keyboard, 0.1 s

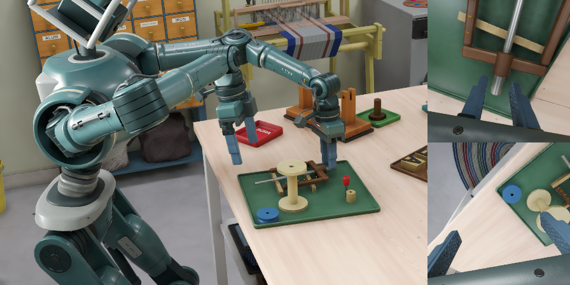R 16 644 1343, 15 99 -8, 34 3 94, 110. L 238 809 1564, 3 100 -8, -26 9 96, 31. Base. Camera 854, -4 42 91, 100 8 0

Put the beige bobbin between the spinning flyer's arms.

L> d1 f3
